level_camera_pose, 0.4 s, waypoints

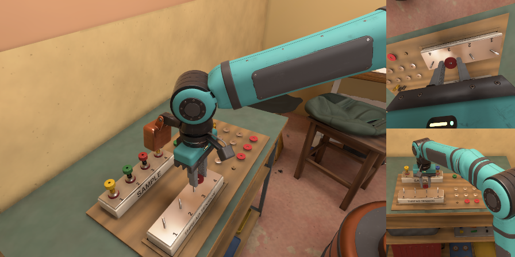R -7 435 391, 0 100 1, -55 1 -83, 29. Camera 1279, -3 59 81, 100 4 0
R498609348500600501445501417029

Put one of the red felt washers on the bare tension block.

R479611326499600500445500417001
